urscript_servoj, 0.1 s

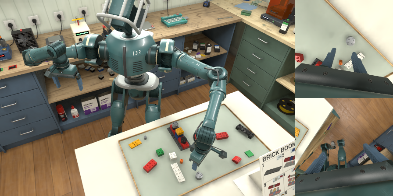R joints 98 57 -64 120 -68 115 -111, 345 -234 286, 0 0 -100, 0 -100 0, 110. L joints 100 54 -115 70 -78 77 74, 534 422 78, 0 -1 -100, 88 -48 0, 46. Torso joints 379. Base. Camera 1065 306 958, -71 -15 -68, -18 98 -2
servoj([1.7141, 0.9879, -1.1198, 2.0928, -1.1905, 2.0127, -1.9323]) # right
rq_move(0) # right
servoj([1.7497, 0.9442, -2.0026, 1.2137, -1.3609, 1.3445, 1.2886]) # left
rq_move(147) # left
set_torso([0.379])
set_base([0.000, 0.000, 0.0000])

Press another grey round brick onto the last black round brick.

servoj([1.7142, 0.9881, -1.1197, 2.0934, -1.1895, 2.0125, -1.9314]) # right
servoj([1.6893, 0.8707, -1.9867, 1.0448, -1.3320, 1.3258, 1.2566]) # left
